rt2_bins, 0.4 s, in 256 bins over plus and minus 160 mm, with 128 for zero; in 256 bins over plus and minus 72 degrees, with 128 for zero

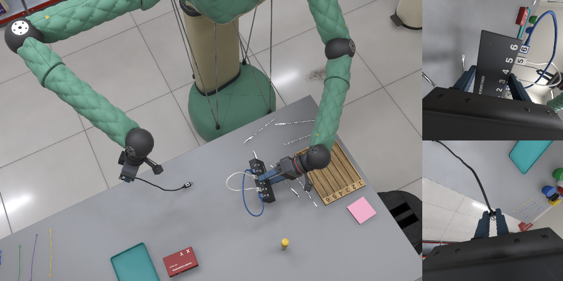R 496 -759 249, -7 -38 -92, 66 -71 24, 15. L 736 -357 80, -31 -82 -48, -17 -45 88, 70. Camera 1145 -765 1692, -37 19 -91, 57 82 -6

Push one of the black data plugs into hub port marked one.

0 128 128 174 143 111 70 255 128 138 128 138 124 129 117
